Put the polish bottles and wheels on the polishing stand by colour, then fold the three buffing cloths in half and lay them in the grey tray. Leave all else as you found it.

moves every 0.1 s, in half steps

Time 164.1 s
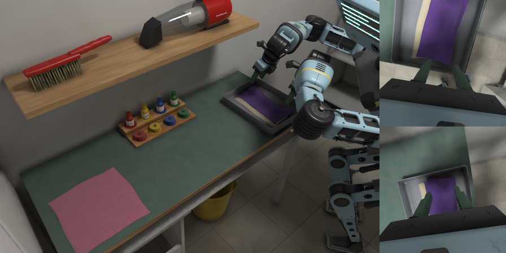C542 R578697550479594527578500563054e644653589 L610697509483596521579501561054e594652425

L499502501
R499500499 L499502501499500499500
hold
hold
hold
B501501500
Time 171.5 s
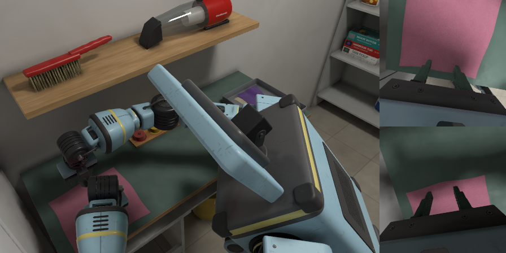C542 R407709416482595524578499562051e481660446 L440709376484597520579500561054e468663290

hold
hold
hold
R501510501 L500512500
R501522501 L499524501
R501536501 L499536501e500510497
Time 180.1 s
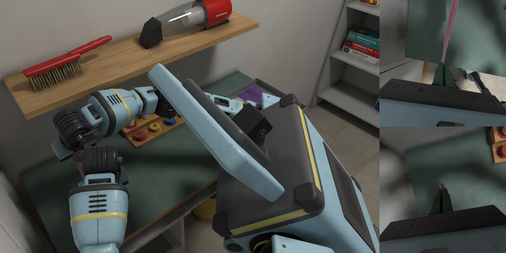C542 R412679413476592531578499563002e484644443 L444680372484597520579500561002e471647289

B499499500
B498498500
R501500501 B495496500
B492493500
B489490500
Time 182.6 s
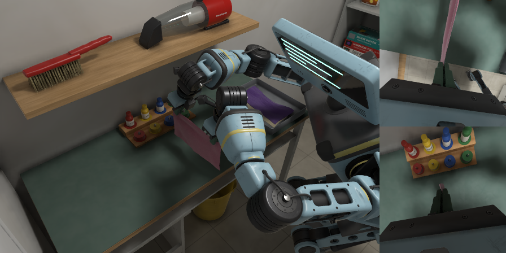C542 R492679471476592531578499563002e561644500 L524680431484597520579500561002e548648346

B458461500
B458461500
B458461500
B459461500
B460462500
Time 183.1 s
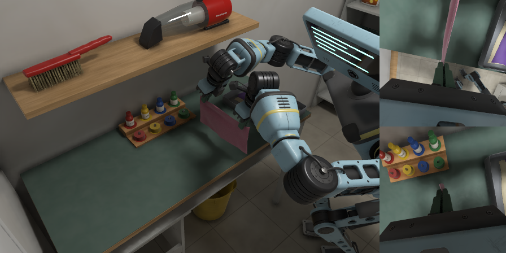C542 R517679490476592531578499563002e586644518 L549680449484597520579500561002e573648364

B461463500
B462464500
B463466500
B465467500
B467468500
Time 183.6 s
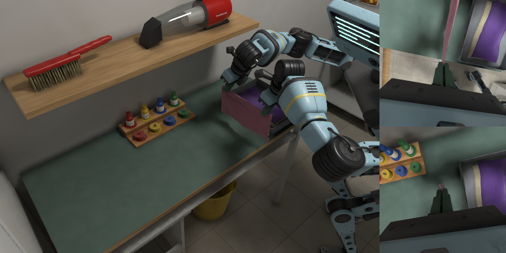C542 R540679506476592531578499563002e609644535 L572680466484597520579500561002e596648381

B468470500
B470472500
B472474500
B474476500
B477478500
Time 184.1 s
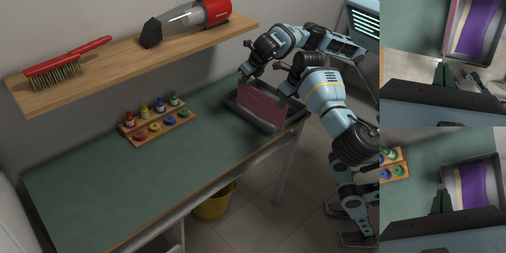C542 R557679519476592531578499562002e627644548 L589680479484597520579500561002e614648394

B479480500
B481482500
B484485500
B487487500
B489490500
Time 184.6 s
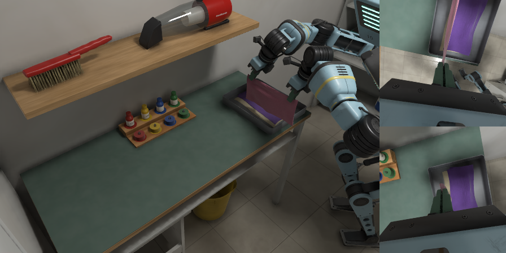C542 R567679526476592531578499563002e638644556 L599680486484597520579500561002e625648402

B491492500
B494495500
hold
hold
hold
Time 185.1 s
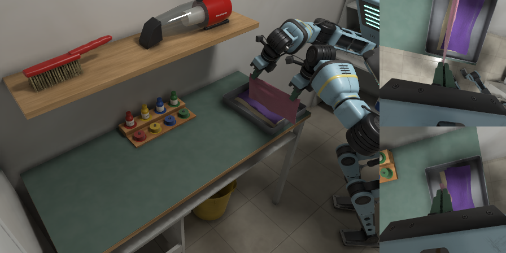C542 R569679528476592531578499563002e641644558 L601680487484597520579500561002e628648404

R500500500
hold
L500500500
hold
hold
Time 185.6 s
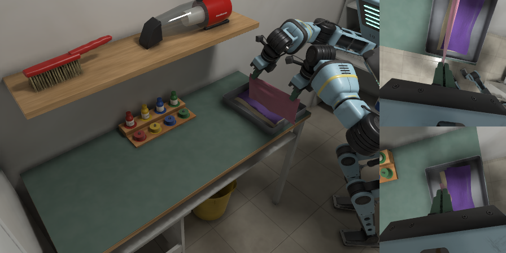C542 R569679528476592531578499562002e641644558 L601680487484597520579500561002e628648404

hold
hold
hold
hold
hold
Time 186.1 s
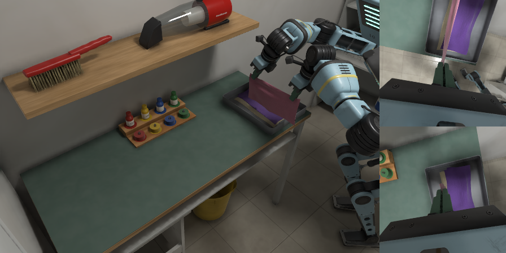C542 R569679528476592531578499562002e641644558 L601680487484597520579500561002e628648404

hold
hold
hold
hold
hold
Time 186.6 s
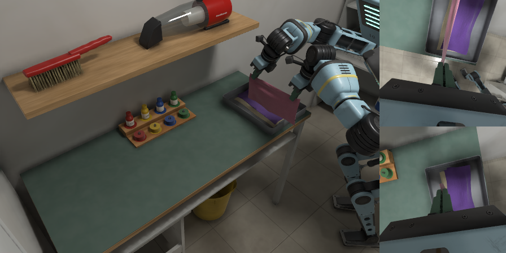C542 R569679528476592531578499562002e641644558 L601680487484597520579500561002e628648404

hold
hold
hold
hold
hold
hold
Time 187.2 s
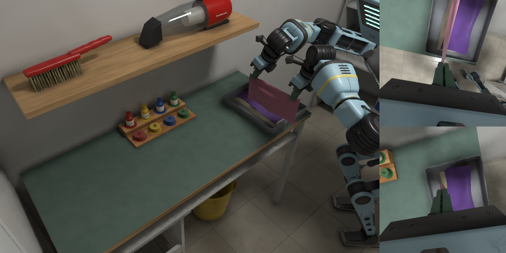C542 R569679528476592531578499562002e641644558 L601680487484597520579500561002e628648404

hold
hold
R491502508 L493502507
R482502519501500501500 L482502516
R472504529503500503500 L473506527
R465506535503500503500 L466506534
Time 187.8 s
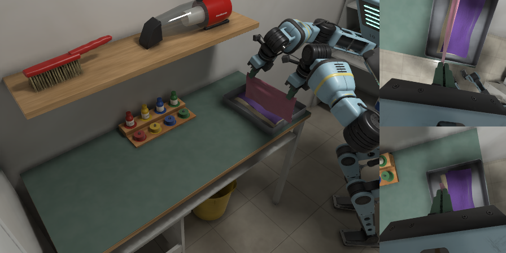C542 R566680531475591532578499563002e640645558 L598681491484597520579500561002e626648408

R463510537503500503500 L465508535
R467512535504500504500 L469512534
R478518526 L479520525
R489524518 L489526518
R497530514 L497530514
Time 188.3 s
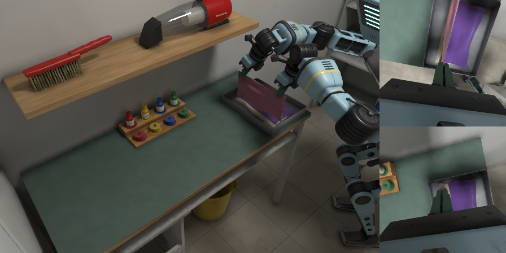C542 R559684539473590534578500562002e640648558 L591685499484597520579500561002e624650417

R501530513497500503500 L502530511498500504500
R505530512496500504500 L507530510497500506500
R509528513495500507500 L511528512494500505500
R512524513495500507500 L512524513494500505500
R516520515493500507500 L515520513494500508500
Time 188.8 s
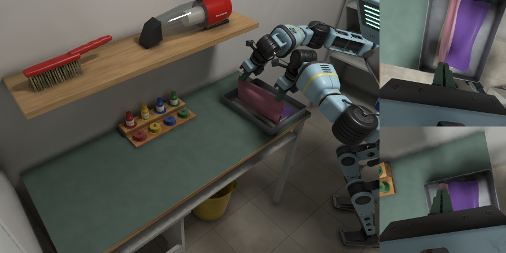C542 R561692543469590531578505562002e640651569 L592693502480596517579506561002e624652419

R518520513493500507500 L518518513494500508500
R518520513493500507500 L519518515494500505500
R518518513495500507500 L518520513494500505500
R519518515495500507500 L518520513494500508500
R519520515493500507500 L519518515494500508500
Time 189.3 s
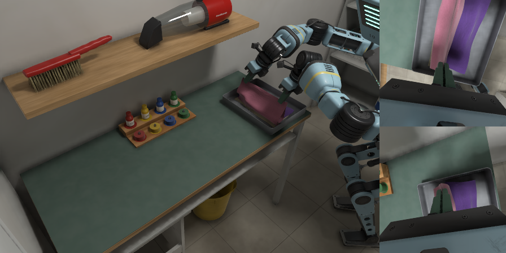C542 R566697546463589526577514562002e644654582 L597698506473595512578515561002e623653423

R519520515493500507500 L519520515493500507500
R519522515493500510500 L519522515493500507500
R519522515493500510500 L519522515493500510500
R519522515493498510500 L521522516493500510500
R519522515491500508500 L519520515493500510500
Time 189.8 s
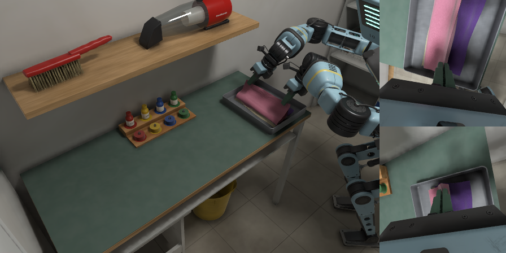C542 R571703550456587520575524561002e649658594 L603704510465594506577525559002e623653429

R519520515491500508500 L519520515493500510500
R518518513494500508500 L518520513493500510500
R518520513494500508500 L518520513494500508500
R518520513491500508500 L516518515494500508500
R516518515493500510500 L516518515491500508500
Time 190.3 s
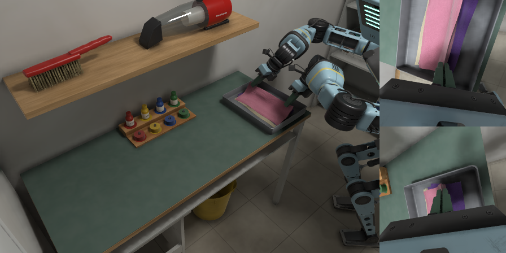C542 R576709554449585514573535559002e655663604 L608709514457590500574535557002e624653437

R515516513493500510500 L518518513493500510500
R512514510493500507500 L515514511494500508500
R510510507496500504500 L510510507496500504500
R506506503
L501502501499500501500
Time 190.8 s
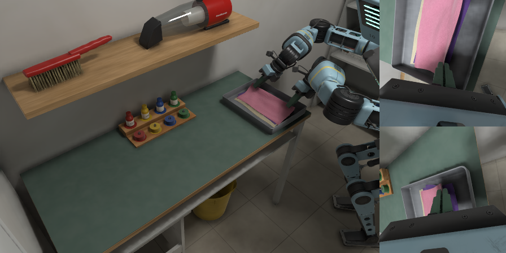C542 R579712557444582510571541557002e660666609 L611712516452588496572542555002e625653443

R500500500
hold
hold
hold
R500500500499500501517 L499500499500500500517
hold
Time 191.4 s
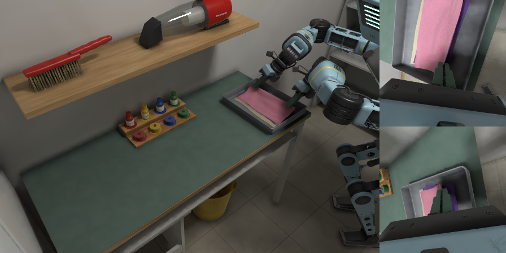C542 R579712557444582510571542557007e660666610 L611712516452588495572542555010e625653443

L500500500
hold
R501500501 L503500503
R505500506 L507500505
R511498509 L511498509
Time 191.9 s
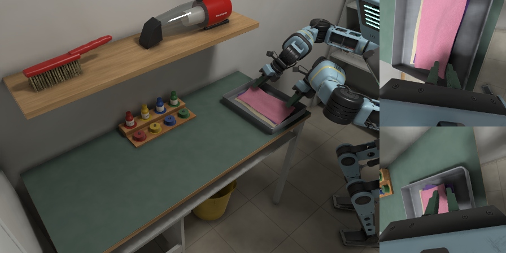C542 R580712557444582510571542557019e660666610 L611712517452587495572542555019e625653444

R516496512 L516496512
R515488513503500497500 L516488512503500497500
R510476507507500490500 L510476507507500490500
R504464499512500486500 L503464500512500486500
R502456496515500484500 L502456496515500484500
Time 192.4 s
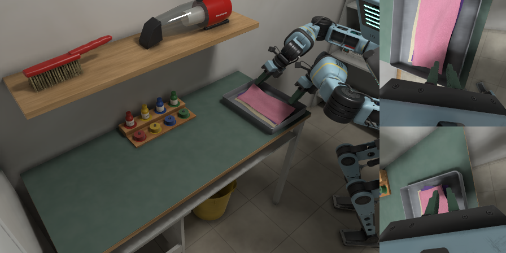C542 R583707559449585514573535559019e660662610 L614707519457590500574535557019e625652443

R503454489514500479520 L499454487515500481520
R504454472512500475500 L493456471515500478500
R505456458512498472534 L489456458517500477540e496494428
R506456454514498471500 L488454454519500477500
R506460462512500475517 L490458460516500479521
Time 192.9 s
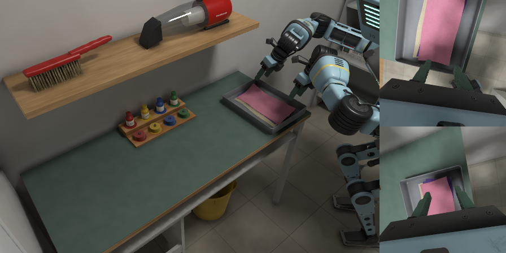C542 R584694551469592524578510562060e651652596 L612695511476596514578511561060e624651426

R503468470509500481500 L493470469512500484500
R502480482505500487500 L494482481507500490500
L496492493504500496500
L500498500
hold
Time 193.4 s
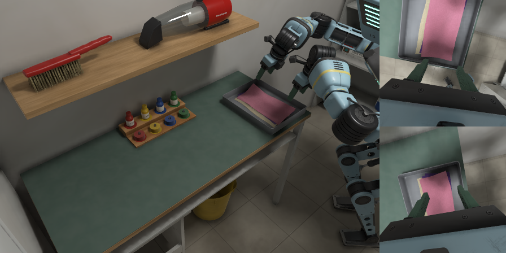C542 R585689547479594528578499563070e647649588 L611690506484597521579500561070e624652419

hold
R514496498500498500505 L502496490499498499505
R533490497499496499515 L502490479499496499515
R553482495497492497500 L503482468497494500500
R565478494496490496510e523482534 L505478458497492500510e503494486
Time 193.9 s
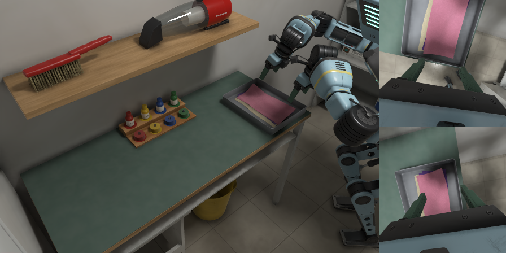C542 R591688546479594526576499565085e649648591 L612688502484597519577500563085e624651416

R572478493496488496500e530468532 L505478452497490497500e510488464
R572478493496488496510e531464531 L505480452497490497510
R572478493496490496500 L503476453497492497500
R571478492495490494505 L503476456497492497505
R557484494496492496500 L504484463497492497500
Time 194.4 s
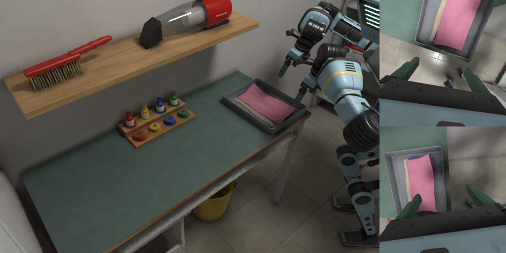C542 R611681544480596520568499573110e657642600 L613682490485598516571500570110e627648406

R540488496497494497500 L503488473
R521494499 L501494486500498500500
R507498499500498497500
hold
hold
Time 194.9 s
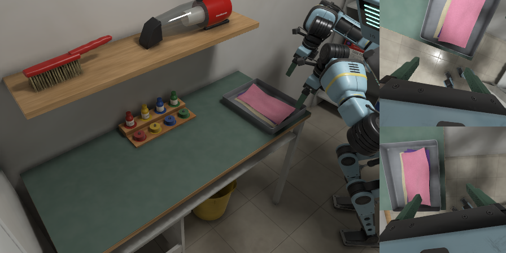C542 R616680543481596518566499575110e658641601 L613680486485598515570500572110e628647404

hold
hold
hold
hold
hold
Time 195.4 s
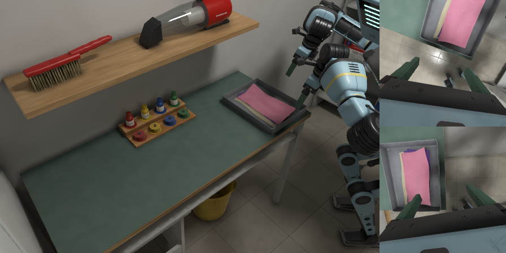C542 R616680543481596518566499575110e658641601 L613680486485598515570500572110e628647404

hold
hold
hold
hold
hold
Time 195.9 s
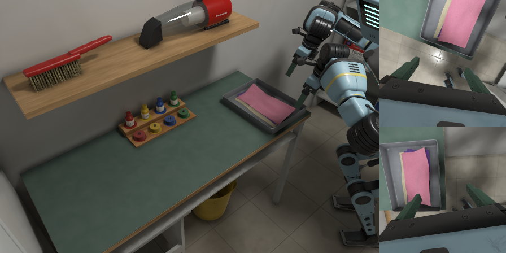C542 R616680543481596518566499575110e658641601 L613680486485598515570500572110e628647404

done
